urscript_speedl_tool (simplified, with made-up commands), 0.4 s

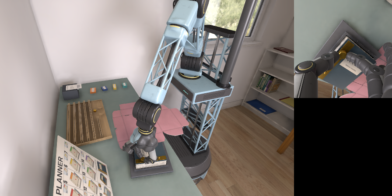R 4 635 467, -3 100 3, -73 -4 69, 14, tips 0 -20 175, 30 99 175, 0 17 178, -30 103 174. Base. Camera 717, 2 55 84, 100 -3 0

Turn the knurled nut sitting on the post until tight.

speedl(in_tool([0.001, 0.002, 0.000, -0.01, -0.03, 0.51]), a=5)
rq_move(255)
set_thumb([0.000, -0.004, 0.001])
set_index([0.000, -0.002, 0.000])
set_middle([0.000, 0.004, 0.004])
set_ring([0.000, 0.000, 0.000])
set_base([0.000, 0.000, 0.000])
